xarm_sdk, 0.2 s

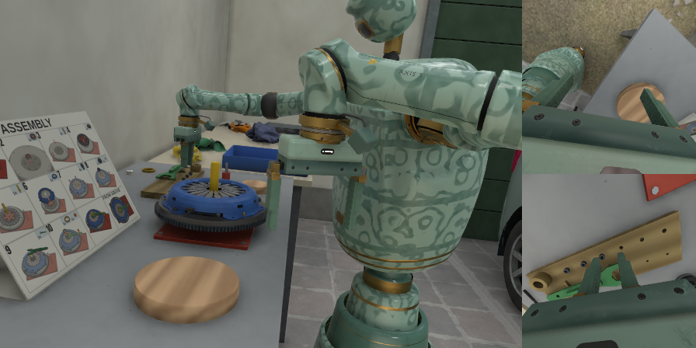R 513 -454 90, 1 2 -100, 47 88 2, 28. L 376 364 190, 1 1 -100, 100 3 1, 110. Base. Camera 589 902 386, -23 -95 -23, -97 22 9
right.set_servo_cartesian([513.4, -454.3, 90.4, 178.9, -0.1, 152.1])
right.set_gripper_position(213)
left.set_servo_cartesian([376.2, 363.8, 190.2, 179.7, -0.3, 91.8])
left.set_gripper_position(850)
base.move(0.0, 0.0, 0.0)

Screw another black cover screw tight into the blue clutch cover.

right.set_servo_cartesian([516.3, -477.1, 80.3, 179.0, 0.4, 160.6])
base.move(0.0, 0.1, 0.0)
